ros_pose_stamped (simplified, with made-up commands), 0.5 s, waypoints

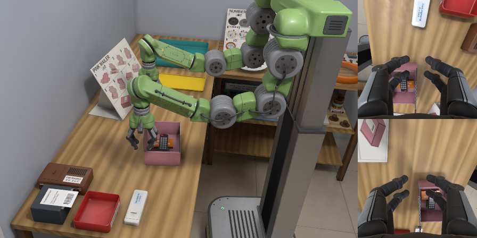R 555 -181 178, 0 -1 -100, -100 1 0, 37, tips 18 -27 147, 18 27 147, -18 27 147, -18 -27 147. L 554 190 178, 0 0 -100, 100 0 0, 32, tips 18 24 147, 18 -24 147, -18 -25 146, -18 24 147. Base. Camera 434 1310 1070, -1 -82 -57, -100 0 3
right_pose: {position: {x: 0.5554, y: -0.1812, z: 0.1776}, orientation: {x: 0.705, y: -0.709, z: 0.002, w: 0.002}}
right_gripper: {position: 0.0374}
right_thumb: {thumb_x: 0.0184, thumb_y: -0.0265, thumb_z: 0.1467}
right_index: {index_x: 0.0184, index_y: 0.0269, index_z: 0.1468}
right_middle: {middle_x: -0.0184, middle_y: 0.0267, middle_z: 0.1465}
right_ring: {ring_x: -0.0184, ring_y: -0.0267, ring_z: 0.1467}
left_pose: {position: {x: 0.5543, y: 0.1901, z: 0.1776}, orientation: {x: -0.709, y: -0.706, z: 0.000, w: 0.001}}
left_gripper: {position: 0.0319}
left_thumb: {thumb_x: 0.0184, thumb_y: 0.0237, thumb_z: 0.1465}
left_index: {index_x: 0.0184, index_y: -0.0241, index_z: 0.1465}
left_middle: {middle_x: -0.0184, middle_y: -0.0251, middle_z: 0.1462}
left_ring: {ring_x: -0.0184, ring_y: 0.0235, ring_z: 0.1467}
base: {forward: 0.0000, left: 0.0000, turn_left: 0.000}

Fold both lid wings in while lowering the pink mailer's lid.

right_pose: {position: {x: 0.5552, y: -0.1442, z: 0.1768}, orientation: {x: 0.706, y: -0.708, z: 0.001, w: 0.000}}
right_gripper: {position: 0.0192}
right_thumb: {thumb_x: 0.0184, thumb_y: -0.0166, thumb_z: 0.1467}
right_index: {index_x: 0.0184, index_y: 0.0174, index_z: 0.1468}
right_middle: {middle_x: -0.0184, middle_y: 0.0172, middle_z: 0.1465}
right_ring: {ring_x: -0.0184, ring_y: -0.0173, ring_z: 0.1467}
left_pose: {position: {x: 0.5548, y: 0.1411, z: 0.1779}, orientation: {x: -0.708, y: -0.706, z: 0.000, w: 0.000}}
left_gripper: {position: 0.0136}
left_thumb: {thumb_x: 0.0184, thumb_y: 0.0138, thumb_z: 0.1465}
left_index: {index_x: 0.0184, index_y: -0.0147, index_z: 0.1465}
left_middle: {middle_x: -0.0184, middle_y: -0.0176, middle_z: 0.1462}
left_ring: {ring_x: -0.0184, ring_y: 0.0141, ring_z: 0.1468}
base: {forward: 0.0000, left: 0.0001, turn_left: 0.000}
